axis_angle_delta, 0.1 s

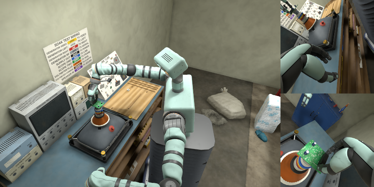R 551 61 1096, 0 0 -100, 31 95 0, 16, tips 13 20 104, 13 61 105, 5 36 60. L 378 465 953, -1 0 -100, -37 93 0, 36, tips 13 -15 104, 20 -63 106, 6 -64 105. Base. Camera 133 874 1868, 12 -77 -63, -99 -16 0

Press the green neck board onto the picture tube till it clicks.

right position: 0.0 0.0 0.3; rotation: 0.84 -0.52 -0.15 0.1; gripper: 0.1; thumb: 0.1 1.7 -0.4; index: 0.2 -1.7 -0.5; middle: 0.0 0.0 -0.2
left position: 0.0 0.0 0.0; thumb: 0.0 0.0 0.0; index: 0.0 0.0 0.0; middle: 0.0 0.0 0.0
base: 0.0 0.0 0.0
